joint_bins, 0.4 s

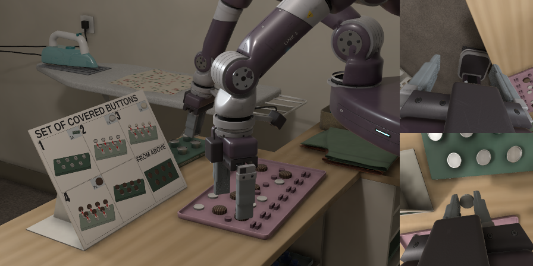R joints 52 50 17 89 3 11 -5, 359 -560 901, 15 -17 -97, -77 -64 0, 28. L joints 0 35 22 73 0 50 0, 535 190 1040, 0 0 -100, 0 -100 0, 94. Torso joints 799. Base. Camera 910 1104 1503, -31 -89 -33, -95 33 0

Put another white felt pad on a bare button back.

147 180 96 50 128 185 120 69 128 128 128 128 128 128 128 255 128 128 128 128
